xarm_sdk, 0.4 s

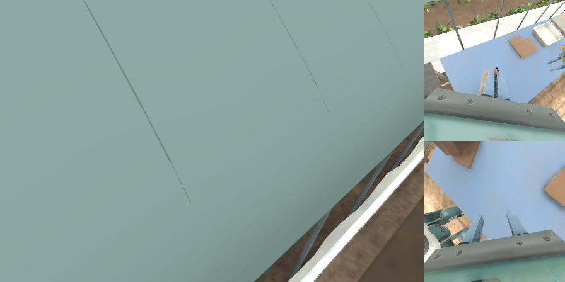R 424 -250 261, 11 44 -89, 80 -57 -18, 50. L 534 224 520, 52 -48 -71, -66 -75 2, 3. Base. Camera 1344 -1074 1065, -57 49 -66, 64 77 2
right.set_servo_cartesian([423.6, -250.2, 260.7, -168.4, -24.8, 49.7])
right.set_gripper_position(389)
left.set_servo_cartesian([533.9, 224.0, 520.0, 178.0, -44.7, -40.0])
left.set_gripper_position(24)
base.move(0.0, 0.0, 0.0)

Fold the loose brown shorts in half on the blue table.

right.set_servo_cartesian([405.8, -238.7, 245.6, -172.9, -35.4, 58.6])
left.set_servo_cartesian([525.0, 191.8, 557.2, 177.1, -55.0, -51.3])
left.set_gripper_position(0)
base.move(0.0, 0.1, 0.0)
